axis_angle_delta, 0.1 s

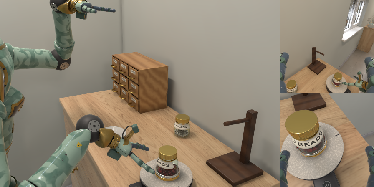R 383 -296 114, 77 -28 -57, -34 -94 0, 83, tips 0 -50 96, 0 49 97. L 385 -3 460, 58 -81 -12, -81 -59 4, 83, tips 0 50 96, 0 -49 97. Camera 107 -806 520, 42 83 -36, 89 -45 0

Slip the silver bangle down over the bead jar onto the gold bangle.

right position: -0.7 -4.1 2.2; rotation: 0.14 0.28 -0.95 6.9; gripper: 8.3; thumb: 0.0 0.0 0.0; index: 0.0 0.0 0.0
left position: 0.0 0.0 0.0
